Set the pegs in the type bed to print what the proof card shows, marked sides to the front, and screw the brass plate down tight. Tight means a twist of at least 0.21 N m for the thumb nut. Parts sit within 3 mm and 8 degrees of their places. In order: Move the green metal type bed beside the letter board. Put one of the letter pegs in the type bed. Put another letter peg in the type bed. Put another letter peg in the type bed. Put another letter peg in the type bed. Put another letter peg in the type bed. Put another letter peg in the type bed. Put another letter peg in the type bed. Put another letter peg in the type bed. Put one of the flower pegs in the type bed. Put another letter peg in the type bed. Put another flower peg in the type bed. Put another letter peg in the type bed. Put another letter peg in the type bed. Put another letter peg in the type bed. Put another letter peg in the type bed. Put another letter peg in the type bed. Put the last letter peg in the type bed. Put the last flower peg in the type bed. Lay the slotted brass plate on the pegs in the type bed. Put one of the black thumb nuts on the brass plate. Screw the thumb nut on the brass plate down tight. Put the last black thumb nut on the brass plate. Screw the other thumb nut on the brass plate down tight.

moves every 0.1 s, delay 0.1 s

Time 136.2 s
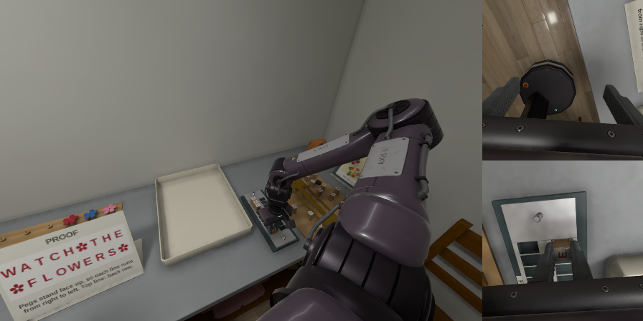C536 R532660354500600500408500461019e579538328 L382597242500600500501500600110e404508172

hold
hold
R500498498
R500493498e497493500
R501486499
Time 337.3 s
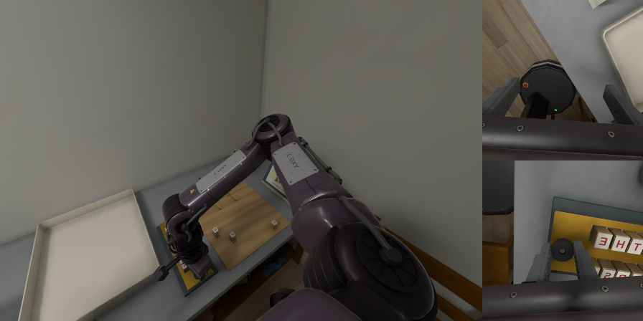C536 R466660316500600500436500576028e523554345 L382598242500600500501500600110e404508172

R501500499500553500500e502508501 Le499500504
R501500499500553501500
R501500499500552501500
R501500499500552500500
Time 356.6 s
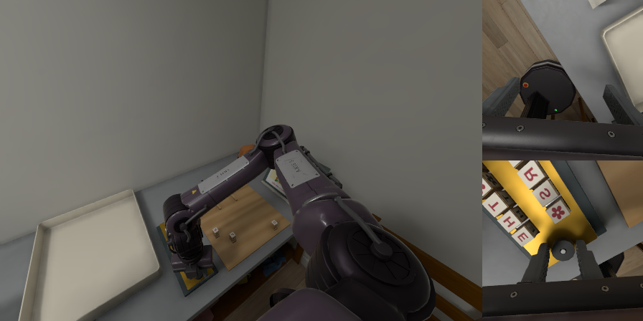C535 R466661315500600500596500529035e524557346 L382598242500600500501500600110e404509172

R501499500500448500500
R501499499500449500500
R501500499500449500500e494489499
R501500500500448500500
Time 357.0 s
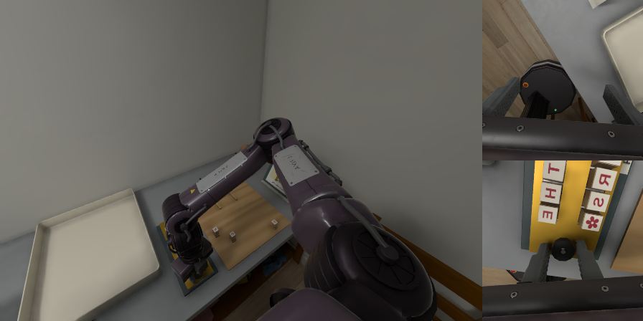C536 R466660315500600500547500588035e522553345 L382597242500600500501500600110e404508172

R500499500500448500500
R501500499500449500500e500502500
R500499500500449500500
R501499500500448500500
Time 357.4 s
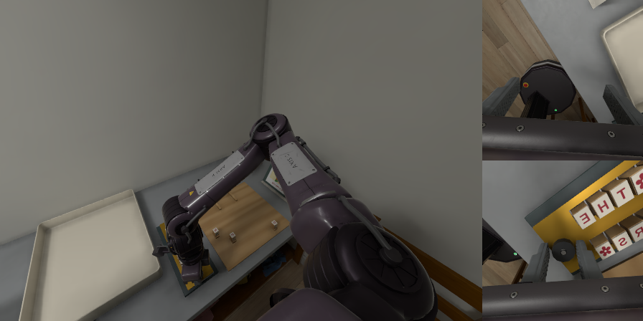C535 R466661315500600500471500596035e521552345 L382598242500600500501500600110e404508172

R501499500500448500500e500502500
R501500499500448500500
R501500499500449500500
R501499499500448500500e499500500
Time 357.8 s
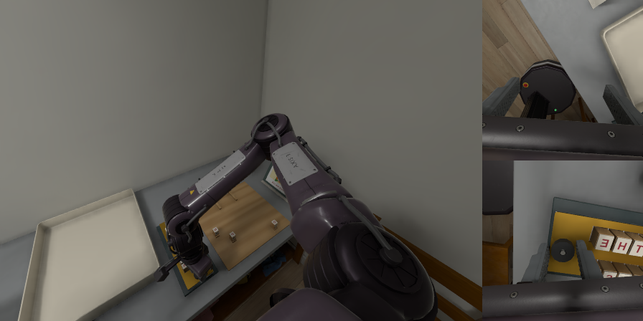C536 R466660315500600500412499547035e521551345 L382598242500600500501500600110e404508172

R501499500500452499500
R501499500500470499500
hold
hold
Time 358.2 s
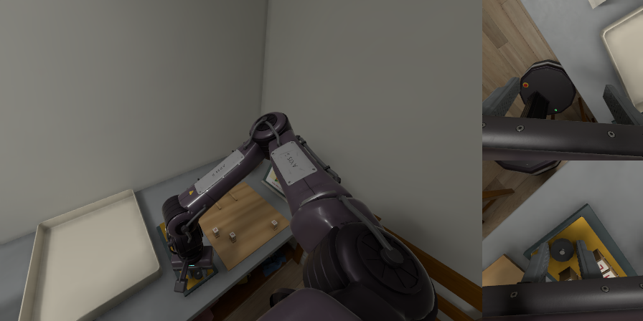C536 R466661315500600500400500492035e521551345 L382598242500600500501500600110e404508172

R501500500500500500465
hold
hold
hold
hold
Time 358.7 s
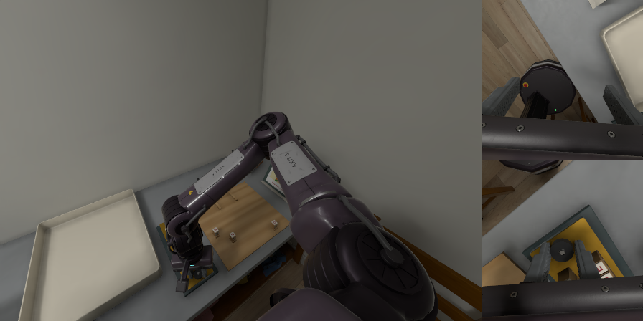C535 R466661316501600500400501492027e521551345 L382598242500600500501500600110e404508172

hold
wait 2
R500499499500522501500
R500499499500544501500
R500499499500551501500
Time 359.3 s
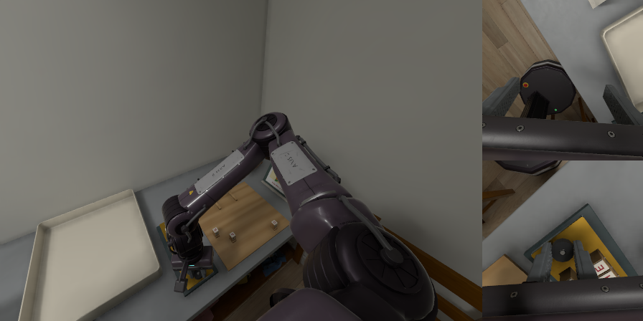C536 R466661315501600500401501515027e522553345 L382598242500600500501500600110e404508172

R500499499500551501500
R500499499500552501500
R501499499500552501500
R501499499501552501500e502506501
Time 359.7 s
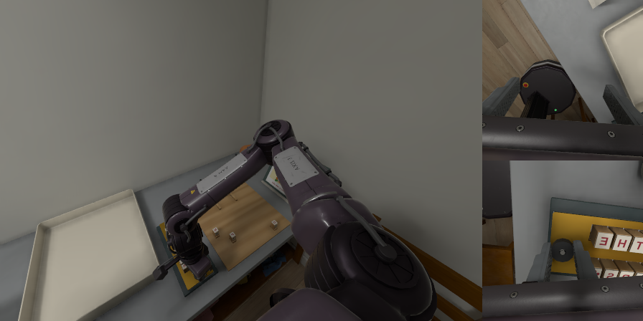C536 R466661315501600500433501574027e524556345 L382598242500600500501500600110e404508172

R501499499501552501500
R501499499501551501500
R501499499501551500500
R501499499501552500500
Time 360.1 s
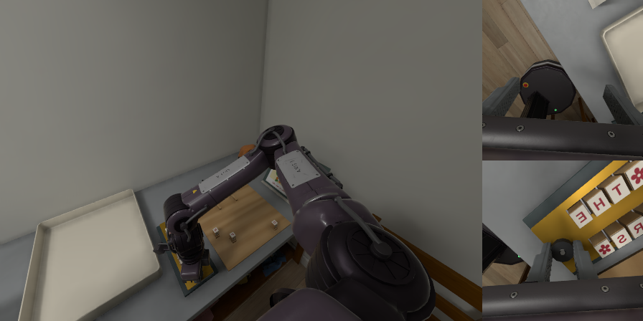C536 R466661315500600500505500600027e526560345 L382598242500600500501500600110e404508172

R501499499501552500500e500505500
R501499499501551500500
R501499498500551500500
R501499498500552500500
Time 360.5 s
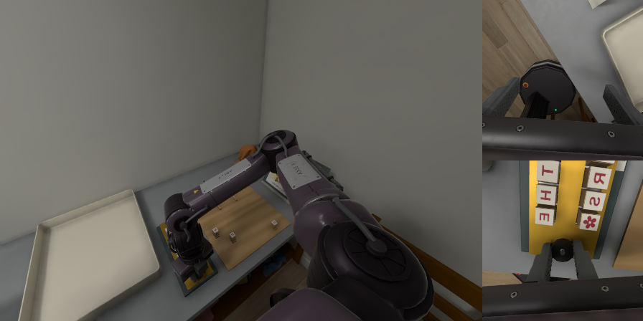C536 R466661316500600500574500567027e527563346 L382598242500600500501500600110e404508172

R501499498500552500500
R500499498500552500500e498505499
R500499498500551500500
R500499498500551500500e496497500
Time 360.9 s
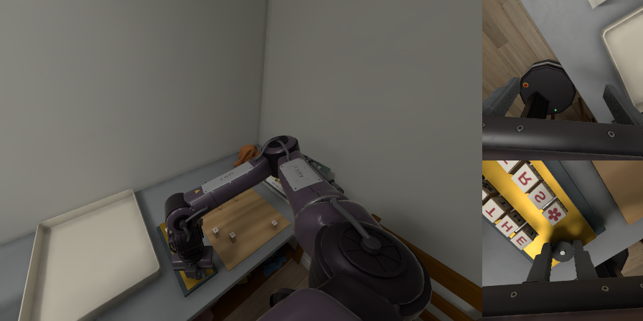C536 R466661316500600500599500485027e528567345 L382598242500600500501500600110e404508172

R500499498500552500500
R500499498500552500500e499502500
R500499498500551500500e497499500
R500500498500551500500e496496500
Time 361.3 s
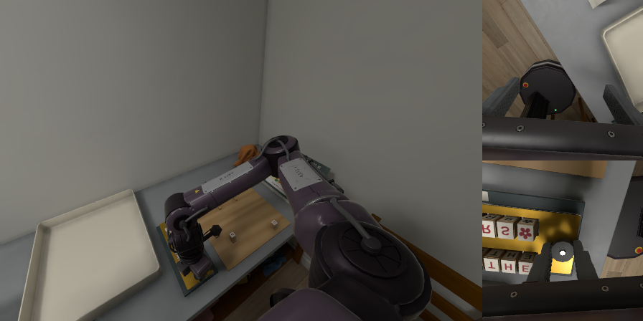C536 R466661316500600500559500419027e528566345 L382598242500600500501500600110e404508172

R500500498500552500500
R500500499501552500500
R500500499501552500500e497500500
R500500499501552500500e494495500
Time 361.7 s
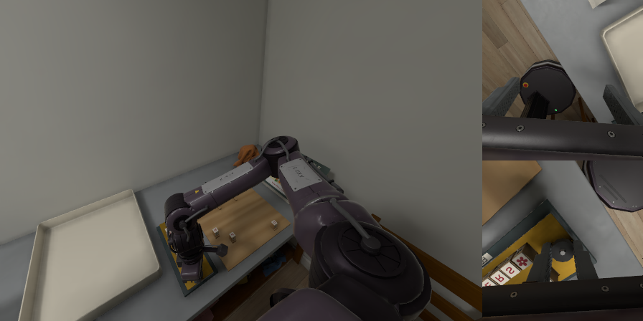C536 R466661316500600500485500401027e528566345 L382598242500600500501500600110e404508172

R500500499501548500510
R500500499500529500508
R500499499500510500500
hold
